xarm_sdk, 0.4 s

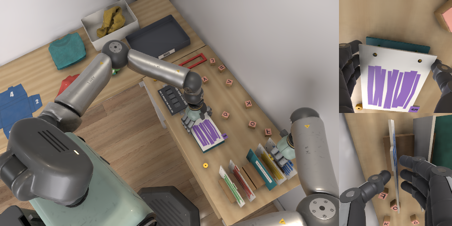R 598 -304 917, -3 0 -100, -94 34 3, 14, tips 0 -16 144, 23 15 146, 0 15 146, -23 15 146. L 530 69 837, -1 -4 -100, 97 -26 0, 105, tips 0 64 145, 23 -57 147, 0 -59 146, -23 -61 147. Base. Camera 191 -289 1892, 24 41 -88, 68 -72 -15
right.set_servo_cartesian([597.6, -303.7, 917.5, 178.5, -0.2, -109.9])
right.set_gripper_position(91)
right.move_thumb(0.0, -16.5, 144.5)
right.move_index(23.0, 14.6, 146.3)
right.move_middle(0.0, 14.7, 146.3)
right.move_ring(-23.0, 14.8, 146.3)
left.set_servo_cartesian([530.3, 68.7, 836.7, 179.9, 2.2, 74.9])
left.set_gripper_position(707)
left.move_thumb(0.0, 63.9, 145.1)
left.move_index(23.0, -56.6, 146.8)
left.move_middle(0.0, -58.8, 146.5)
left.move_ring(-23.0, -61.1, 147.2)
base.move(0.0, 0.0, 0.0)

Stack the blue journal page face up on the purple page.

right.set_servo_cartesian([597.8, -303.6, 917.6, 178.6, -0.2, -109.9])
right.set_gripper_position(9)
right.move_thumb(0.0, -10.0, 144.5)
right.move_index(23.0, 8.0, 146.4)
right.move_middle(0.0, 8.2, 146.3)
right.move_ring(-23.0, 8.3, 146.3)
left.set_servo_cartesian([530.5, 68.2, 821.2, 179.8, 2.2, 74.9])
left.set_gripper_position(606)
left.move_thumb(0.0, 49.6, 147.0)
left.move_index(23.0, -48.5, 147.7)
left.move_middle(0.0, -49.5, 147.5)
left.move_ring(-23.0, -55.1, 148.2)
base.move(-0.1, 0.0, 0.0)
